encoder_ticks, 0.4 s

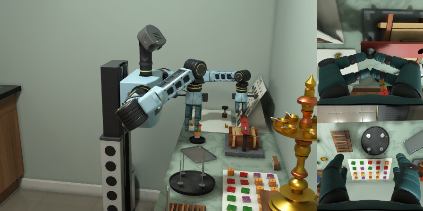R joints 134 84 -98 125 -64 116 137, 320 -328 294, 0 0 -100, 0 100 0, 112, tips 19 -66 131, 19 66 131, -19 66 131, -19 -66 131. L joints 83 51 -75 88 -95 99 -52, 524 273 145, 0 0 -100, 2 -100 0, 13, tips 19 14 109, 19 -15 109, -19 -7 106, -19 7 106. Torso joints 648. Base. Camera 441 -1689 776, -18 94 -29, 98 19 0
3570,3003,933,3470,1318,3364,3603,112,19,-66,131,19,66,131,-19,66,131,-19,-66,131,2992,2625,1193,3054,970,3174,1454,13,19,14,109,19,-15,109,-19,-7,106,-19,7,106,648,0,0,2048

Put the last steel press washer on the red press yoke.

3570,3003,933,3470,1318,3364,3604,112,19,-66,131,19,66,131,-19,66,131,-19,-66,131,2980,2627,1189,3058,964,3161,1455,0,19,10,107,19,-7,104,-19,-7,105,-19,7,105,648,0,0,2048
